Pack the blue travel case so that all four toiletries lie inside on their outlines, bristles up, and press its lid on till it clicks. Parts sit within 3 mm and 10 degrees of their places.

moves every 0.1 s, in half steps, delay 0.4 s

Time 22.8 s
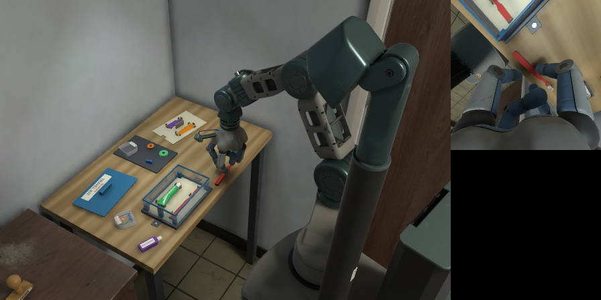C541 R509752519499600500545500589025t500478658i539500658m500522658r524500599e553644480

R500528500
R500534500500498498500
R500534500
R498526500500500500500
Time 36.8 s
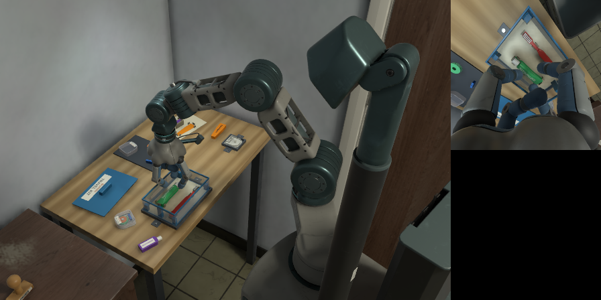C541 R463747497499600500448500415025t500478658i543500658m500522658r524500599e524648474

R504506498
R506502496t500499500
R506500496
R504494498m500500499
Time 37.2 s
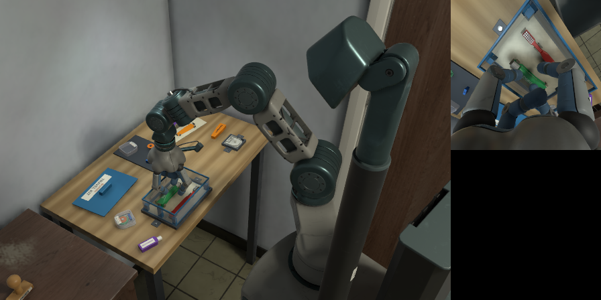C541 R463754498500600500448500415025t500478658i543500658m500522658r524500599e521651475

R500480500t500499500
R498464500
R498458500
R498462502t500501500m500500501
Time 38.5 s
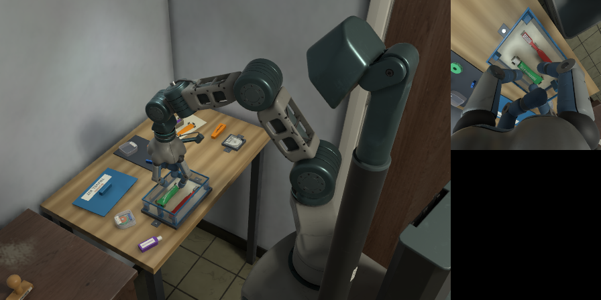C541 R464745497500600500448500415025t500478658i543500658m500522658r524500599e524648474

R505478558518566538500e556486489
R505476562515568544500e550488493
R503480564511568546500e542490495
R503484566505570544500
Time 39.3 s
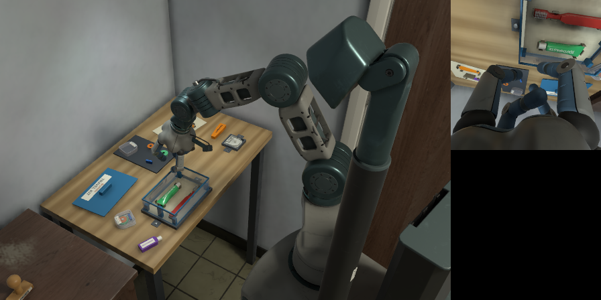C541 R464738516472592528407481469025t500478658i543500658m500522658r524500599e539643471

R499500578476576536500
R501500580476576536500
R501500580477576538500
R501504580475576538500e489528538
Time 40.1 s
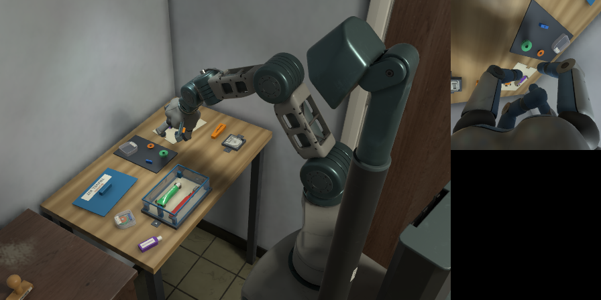C541 R464737551467583544459445573025t500478658i543500658m500522658r524500599e535650484

R503540578456572535500
R503538572460566529500
R501532560466556522500
R501522542478538516500
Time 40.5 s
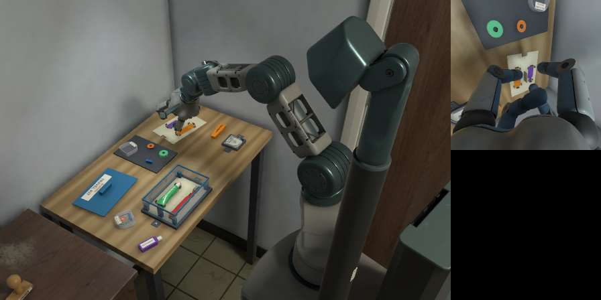C541 R464741568468586541517463591025t500478658i543500658m500522658r524500599e531659496

R500514524488522510500
R500504512494512506500
R498502506
R500502502498502500500
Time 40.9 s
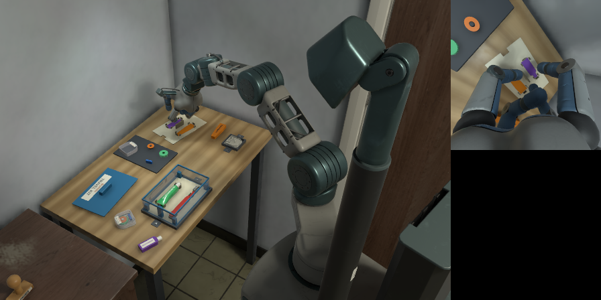C541 R464748581468589532558492581025t500478658i543500658m500522658r524500599e528668506

R500500500
hold
hold
Rt500493499i506500499m500504499
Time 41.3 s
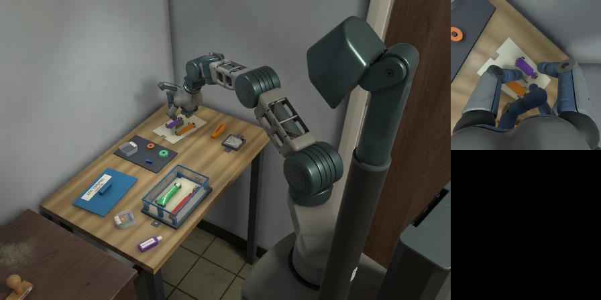C541 R464750584467590530567500574025t500478658i543500658m500522658r524500599e527672509

hold
Rt500492500i506500500
Rt500492501i503500500m500504500
Rm500505500
Rm500506500
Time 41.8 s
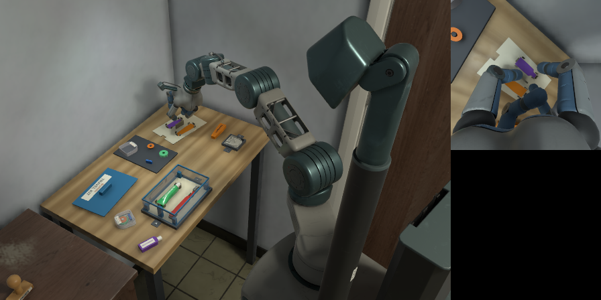C541 R464750584468590529567500574026t500477657i544500658m500523658r524500599e527672509

Rm500506500
Rm500505501
hold
Rm500502500
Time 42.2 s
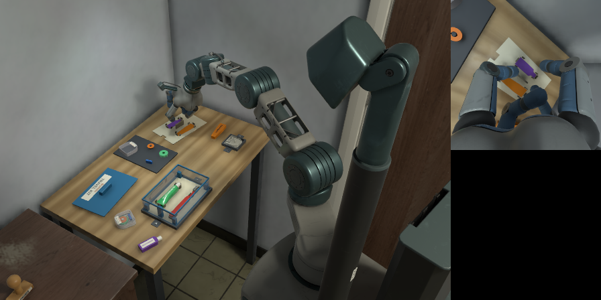C541 R464750584468590529567500574042t500467658i549500657m500528657r524500599e527672509

hold
hold
R500506500
R500516500
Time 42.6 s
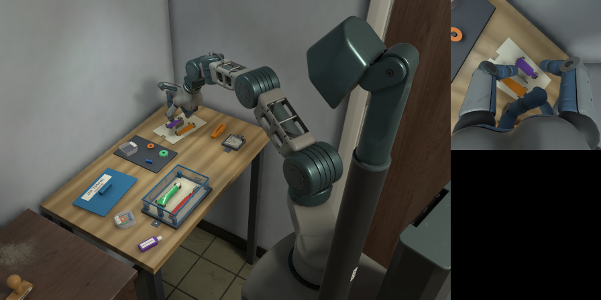C541 R464750584468590529567500574049t500466658i549500657m500534658r524500599e527672509

R500526502
R500534502
R500534500
R500526500
R500518498
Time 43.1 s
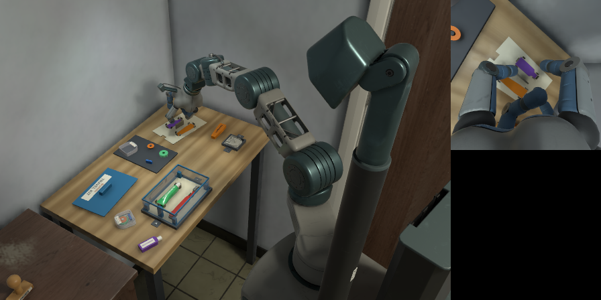C541 R464752584468590529567500574050t500466658i549500657m500534657r524500599e526673509

R500510500
hold
hold
hold
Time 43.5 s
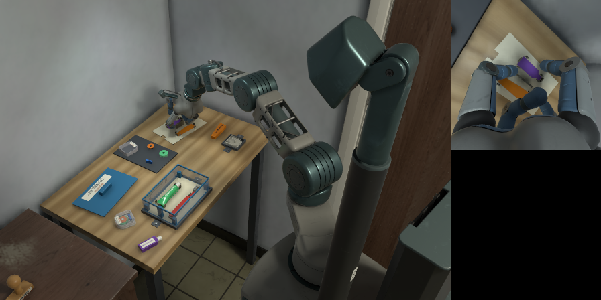C541 R464758584468590529567500574050t500466658i549500657m500534657r524500599e526676510

R500500500t500509500m500496501
hold
Rt500509500m500496501
Rm500494500
Rm500494500
Rt500504499m500493499
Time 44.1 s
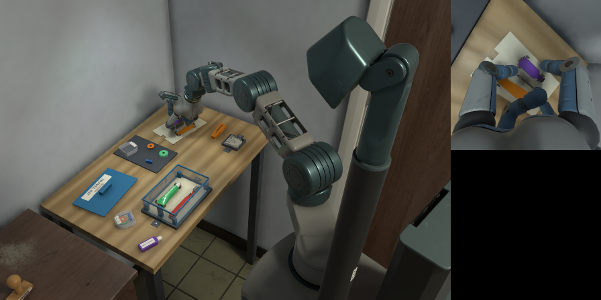C541 R464759584468590529567500574048t500467658i549500657m500534657r524500599e525676510

Rt500505498m500492499
Rt500506497m500491497
Rt500507496m500489496
Rt500508496
Rt500509496
hold
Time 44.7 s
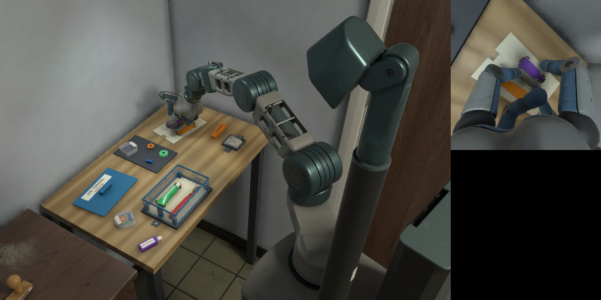C541 R464759584468590529567500574036t500475658i549500657m500530659r524500599e525676510

hold
R500492500
R500482498
R502470488
R502458474500498500500e518466480
R503446452
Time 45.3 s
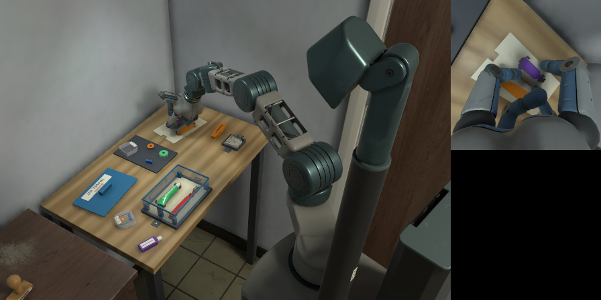C541 R464759584468590529567500574035t500475657i549500657m500530659r524500599e525676510

R505444430500496500500
R505446408500494500500
R505454394498494500500
R506464386498494500500
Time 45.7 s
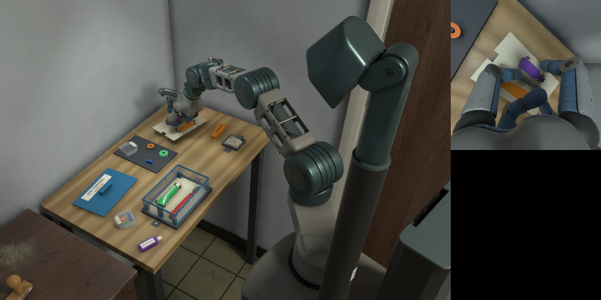C541 R464753582467590529567500574035t500476657i549500657m500530659r524500599e527672508

R506476382498492500500
R506486378498492498500
R506494378498492498500
R506500378498492498500
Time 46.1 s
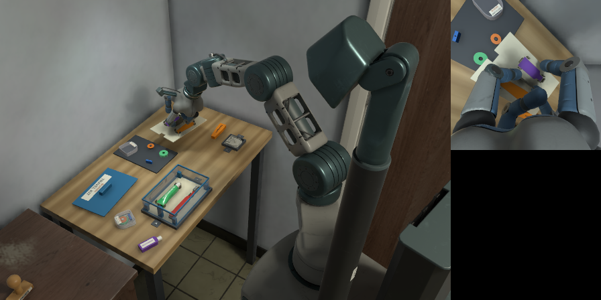C541 R466741561466589529564500577035t500476657i549500657m500530659r524500599e535653493

R506502378498492500500
R506504382498494500500e529478448
R507504388498494498500
R507506396500494498500
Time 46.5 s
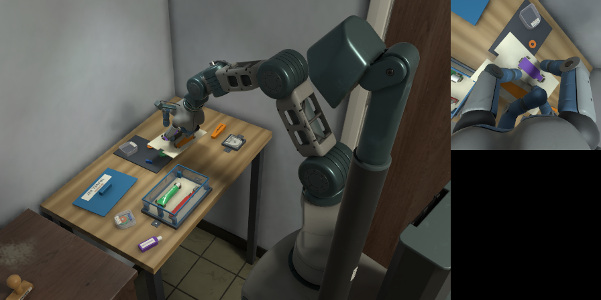C541 R467739536464590527560500580035t500476657i549500657m500530659r524500599e541644479

R505506400500494498500
R503508412498494500500
R503506426498496500500
R503504450
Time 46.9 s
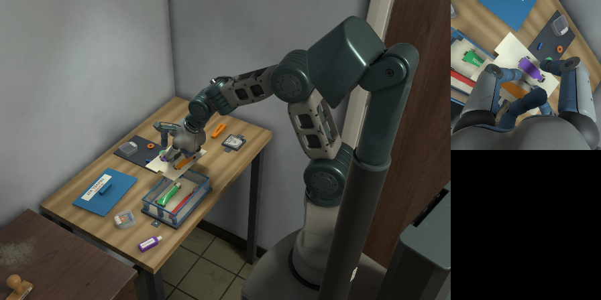C541 R468739514463590525557500582035t500476657i549500657m500530659r524500599e546640471

R502502470500498498500
R500502486
R500502492498498500500
hold
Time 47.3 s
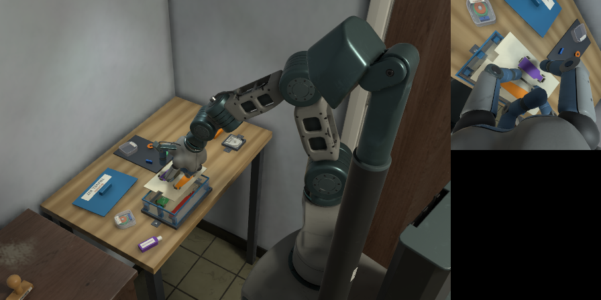C541 R469741494462590524553500585035t500476657i549500657m500530659r524500599e548638463

hold
R500498500
hold
hold
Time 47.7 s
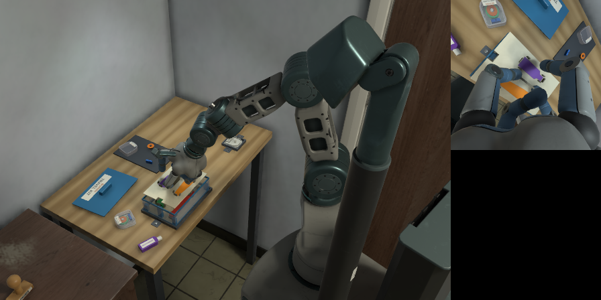C541 R469741491463590523553500585035t500476657i549500657m500530659r524500599e548637463

hold
R500504500502502498500
R500508498504502498500
R498514496506502496500
R498518498506504496500
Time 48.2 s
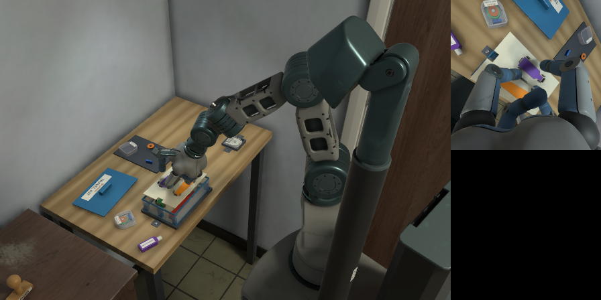C541 R469741491462590523552500585035t500476657i549500657m500530659r524500599e549637463

R498524498
R500528498
R502528500
R500526500
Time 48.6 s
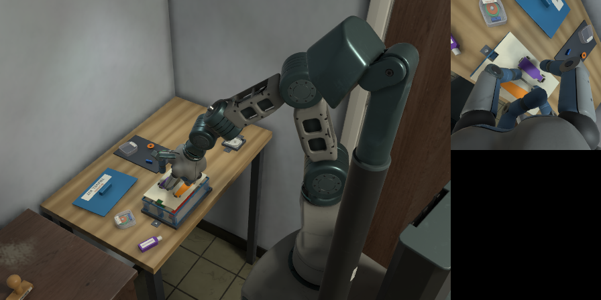C541 R469743491465590526554497584035t500476657i549500657m500530659r524500599e545638462

R500520500
R500512500
hold
hold
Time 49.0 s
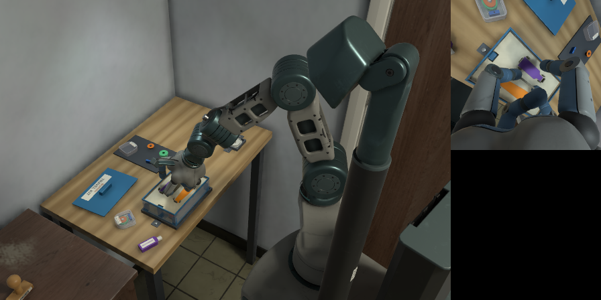C541 R469748491465590527554496584035t500476657i549500657m500530659r524500599e542639462

hold
Rt500492499m500506500
Rt500494498m500504499
Rt500494498m500504499
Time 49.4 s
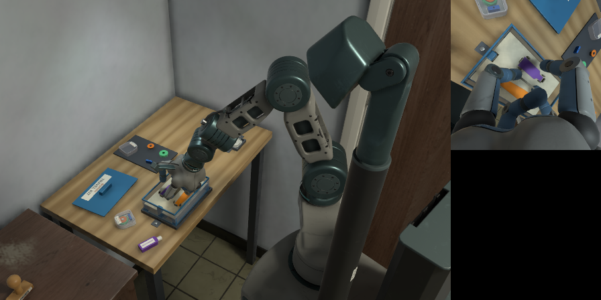C541 R469751491465590527554496584035t500476657i549500657m500530659r524500599e540640463

Rt500490500m500505499
Rt500486502m500505500
Rt500485503m500506500
Rt500488502m500506500
Rm500505499
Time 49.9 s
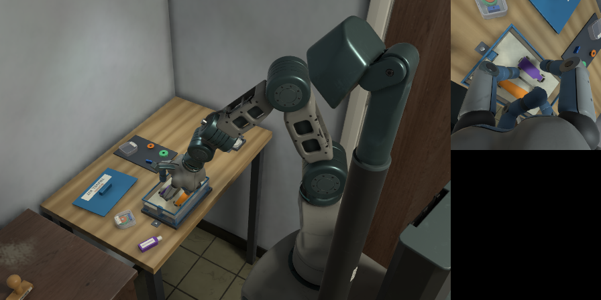C541 R469751491465590527554496584045t500470655i549500657m500534659r524500599e540640463

Rt500496500m500506499
Rm500506499
Rm500507500
Rm500505500
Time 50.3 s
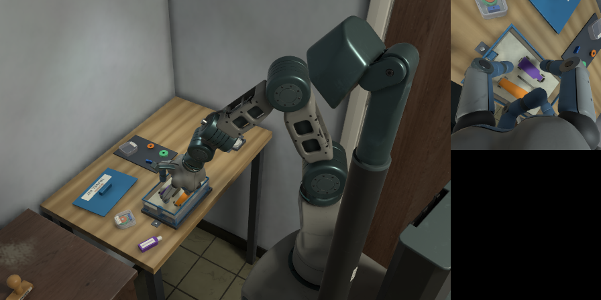C541 R469751491465590527554496584068t500453658i549500657m500541658r524500599e540640463

hold
R500498500
R500492500
R500482496
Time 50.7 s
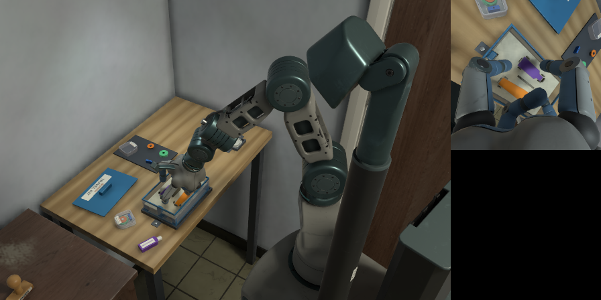C541 R469751491465590527554496584078t500451658i549500657m500547658r524500599e540640463

R498468492500502502500
R492458478496504504500
R483452458492508508500
R475456434488514510500
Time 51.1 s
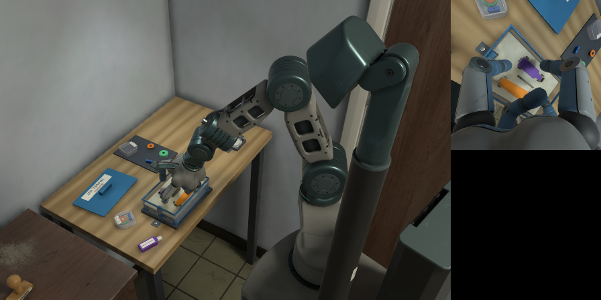C541 R469750491465590527555496584080t500451658i549500657m500549658r524500599e540640463

R469468412484518512500
R465482400482520510500
R463494394484522504500
R463510402490524496500
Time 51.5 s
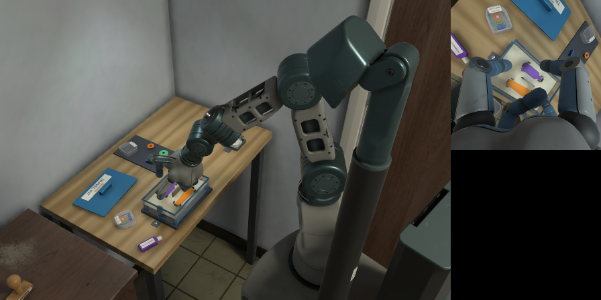C541 R467741484463589525558501581080t500451658i549500657m500549658r524500599e545637461

R465530414498522488500e423522457
R473546434504520484500
R483554454508514484500
R490548470508508488500
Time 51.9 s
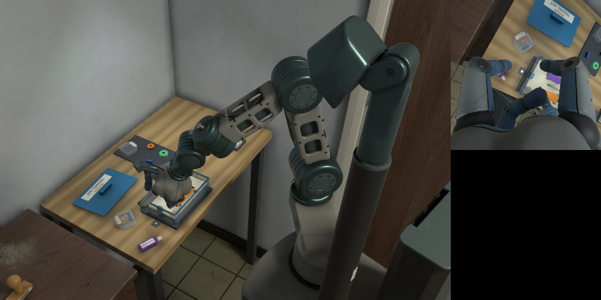C541 R459738464462590521570513570080t500451658i549500657m500549658r524500599e543637456

R494534484504506492500
R498518494
R500510498500500498500
R500504498
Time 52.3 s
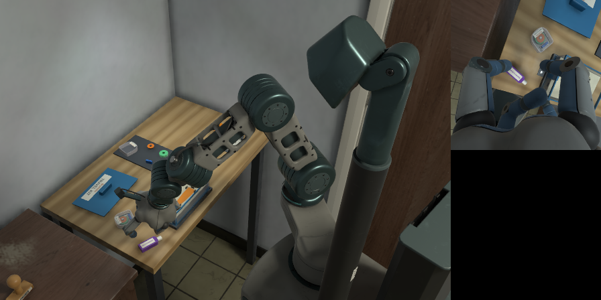C541 R455748451475593528579503561080t500451658i549500657m500549658r524500599e526642447

R500500498502500500500
R500500500
R500500500500500500500
hold
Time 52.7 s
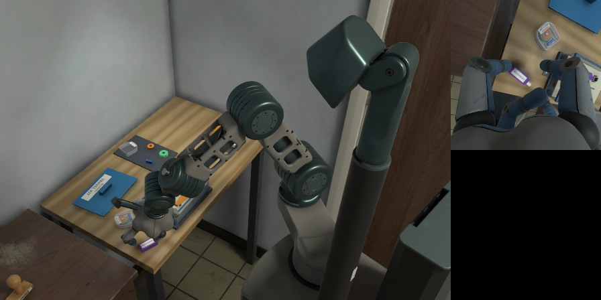C541 R454751450478593530580500559080t500451658i549500657m500549658r524500599e520644444

hold
R500506500
R500516500
R500526502
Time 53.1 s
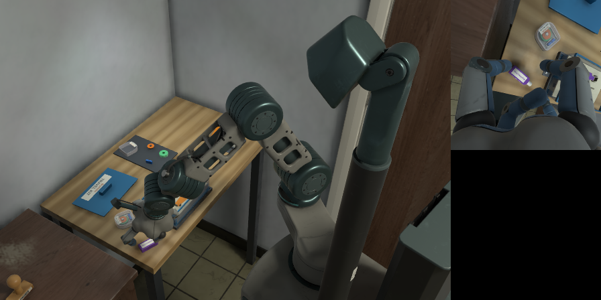C541 R454751450478593530580500559080t500451658i549500657m500549658r524500599e520645443

R500532500
R502530500
R502526500
R500518502
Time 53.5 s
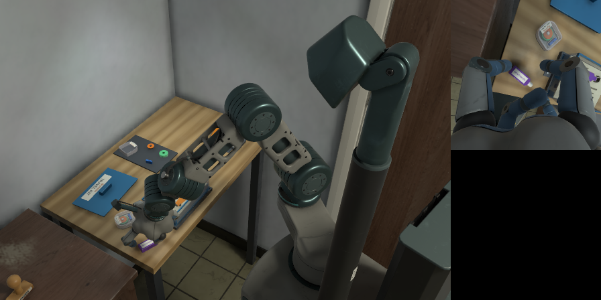C541 R454754450478593530580500559080t500451658i549500657m500549658r524500599e519645443

R500510500
hold
hold
R500500500
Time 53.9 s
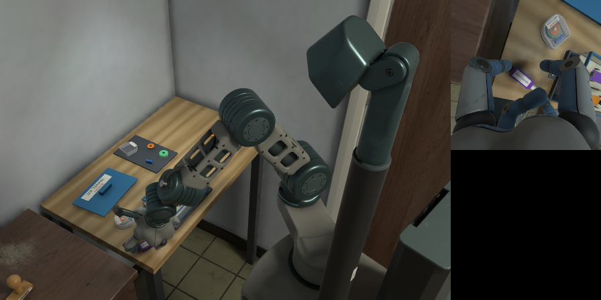C541 R454760450478593530580500559080t500451658i549500657m500549658r524500599e516647442

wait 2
Rt500511500m500493500
hold
Rt500509500m500493500
Rm500494500
Rt500503500m500493500
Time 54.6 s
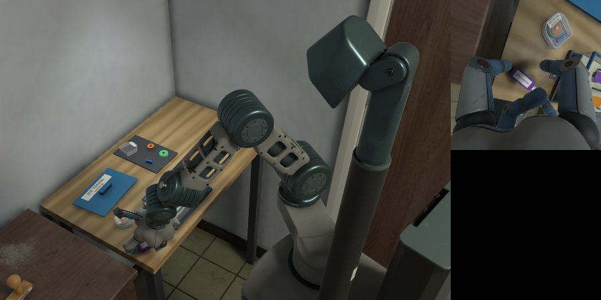C541 R454760450478593530580500559079t500451658i549500657m500549658r524500599e516648442

Rt500504499m500492499
Rt500505499m500491499
Rt500506498m500490498
Rt500507497
Rt500508497
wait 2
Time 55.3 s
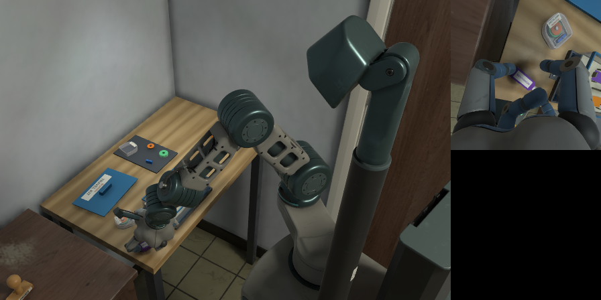C541 R454760450478593530580500559064t500460658i549500657m500543658r524500599e516648442

R500494502
R500484502
R502466508498498502500
R504450516496496506500
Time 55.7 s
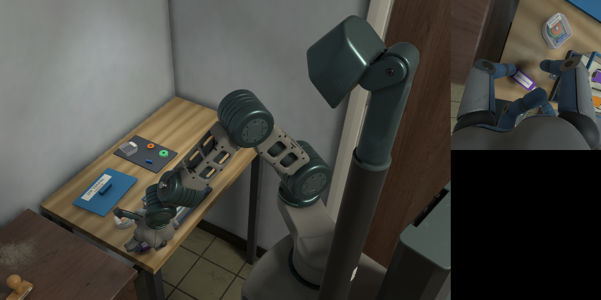C541 R454760450478593530580500559063t500461657i549500657m500543659r524500599e516648442

R508432532494492510500
R511424546492486514500
R515426564494482514500
R517438580498478512500
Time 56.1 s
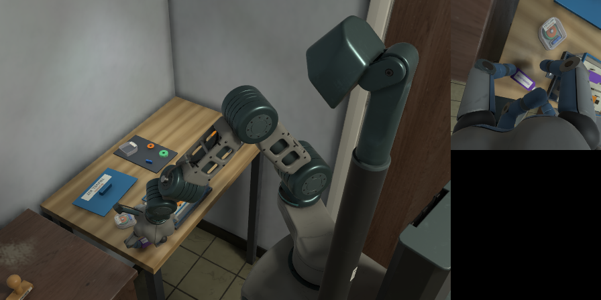C541 R454755451477593529580501560063t500461657i549500657m500543659r524500599e518646443

R517460594506476506500
R519482602510478500500
R519506600510480494500
R517522594508480490500
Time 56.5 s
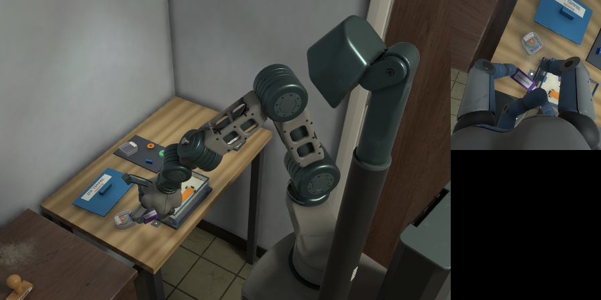C541 R457740461465591522572511568063t500461657i549500657m500543659r524500599e534639452

R515530580506482488500
R511532564502486488500
R509524542500492492500
R504516526500496496500
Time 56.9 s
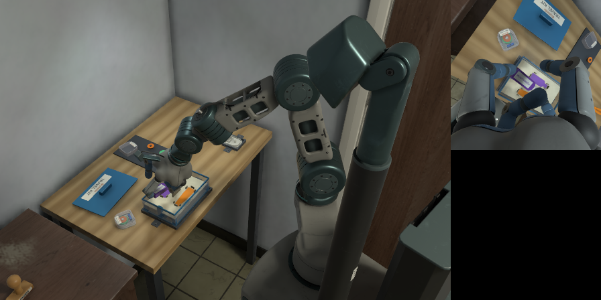C541 R460738482463590522560506579063t500461657i549500657m500543659r524500599e543637460

R502508510500498498500
R500504504
R500500502
R500500502502500500500
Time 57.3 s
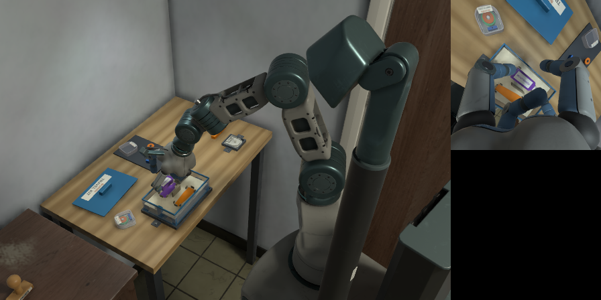C541 R463744494467592520553501585063t500461657i549500657m500543659r524500599e540640465

hold
hold
hold
R500504500
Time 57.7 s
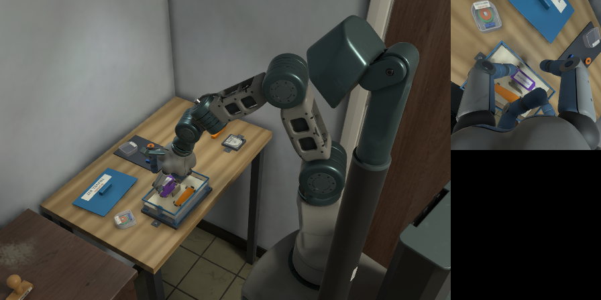C541 R463745495468593519553500585063t500461657i549500657m500543659r524500599e539640466

R500510500
R500518500498502500500
R502524500
R500524500500502500500
R500518500
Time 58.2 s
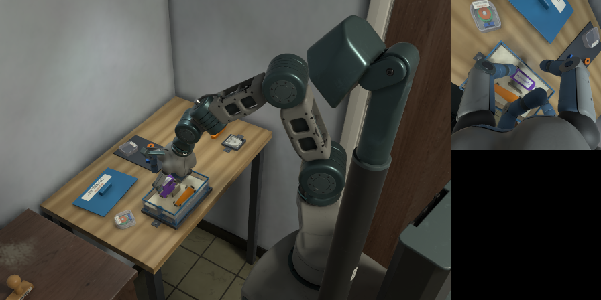C541 R463745495468593520553500585063t500461657i549500657m500543659r524500599e539640466

R500512498
R500508500
hold
hold
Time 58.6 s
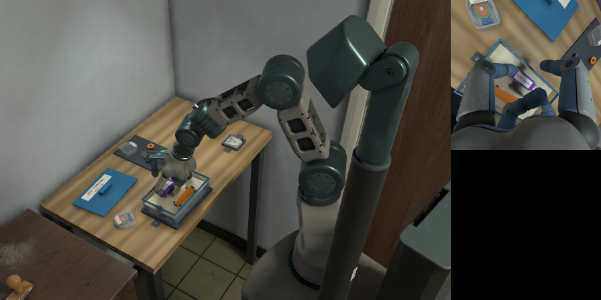C541 R463749495468593520554500584063t500461657i549500657m500543659r524500599e536642467

hold
Rt500488501m500509501
Rt500487501m500510501
Rt500486501m500510501
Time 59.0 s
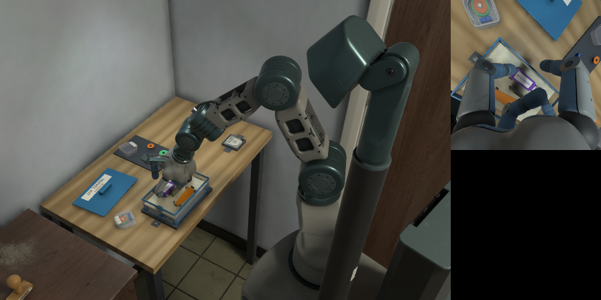C541 R463751495468593520554500584063t500461657i549500657m500543659r524500599e535642467

Rt500488500m500508500
Rt500494500m500505499
Rt500498500m500503498
hold
hold
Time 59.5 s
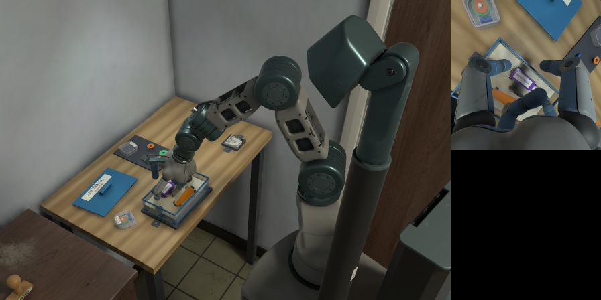C541 R463751495468593520554500584085t500448658i549500657m500552660r524500599e535642467

hold
R500494500
R502486502
R504474510502500500500
R510464522506500500500
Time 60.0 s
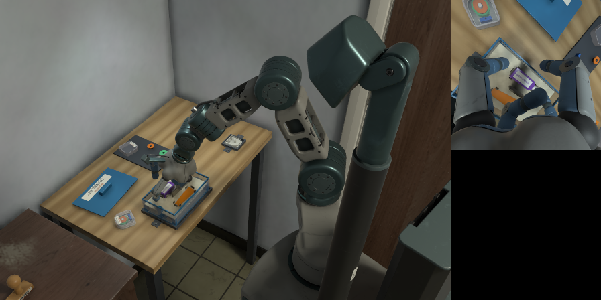C541 R463751495468593520554500584092t500444658i549500657m500556658r524500599e535642467

R523462546512500500500
R533466572516500502500
R543476597520502502500
R551488613522502500500e530506520
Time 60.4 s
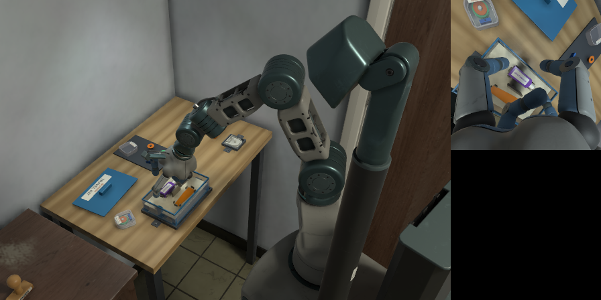C541 R463747496468592521554499584092t500444658i549500657m500556658r524500599e537641467

R556494621522500496500
R558496623518500494500
R554498623514500494500
R554504621510500492500
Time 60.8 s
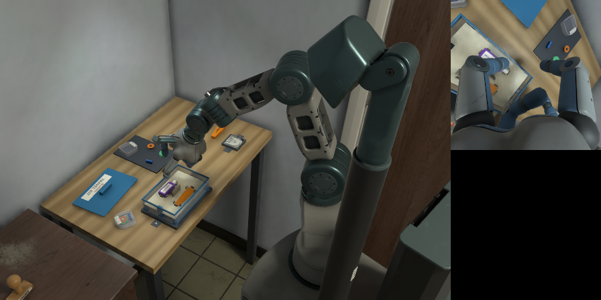C541 R471741513468589532554489583092t500444658i549500657m500556658r524500599e543639468

R554508617504498494500
R549516613496498496500
R547526607484496500500
R543534599474492504500
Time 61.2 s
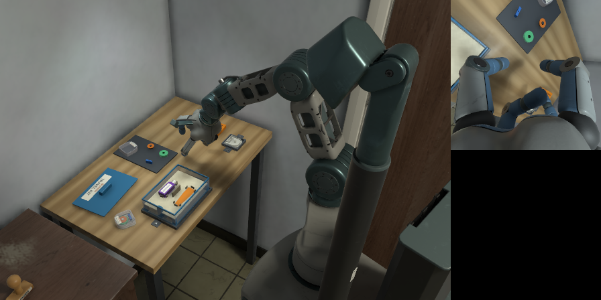C541 R483741539471586542553478582092t500444658i549500657m500556658r524500599e547642475

R539534587472492506500
R533530574474492506500e521564582
R523522548482494506500
R516514530490498504500
